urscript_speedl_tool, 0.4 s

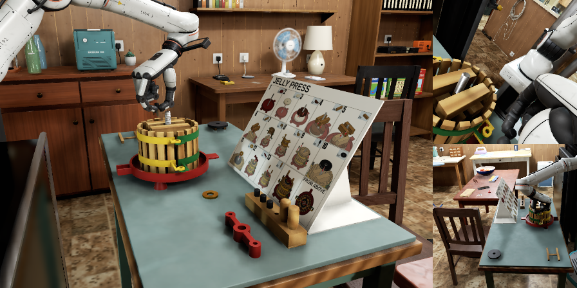R -179 248 1062, 0 100 -9, -71 -6 -71, 0, tips 24 50 154, 26 80 156, 9 63 95, -14 59 85, -30 57 77. Base. Camera 414, 0 31 95, 100 0 0

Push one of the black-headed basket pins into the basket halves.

speedl(in_tool([0.001, -0.001, -0.009, -0.02, -0.02, 0.03]), a=5)
rq_move(255)
set_thumb([-0.001, 0.005, -0.002])
set_index([0.000, -0.002, 0.000])
set_middle([0.000, 0.000, -0.005])
set_ring([0.000, 0.002, -0.006])
set_little([0.000, 0.002, -0.003])
set_base([0.000, 0.000, 0.000])
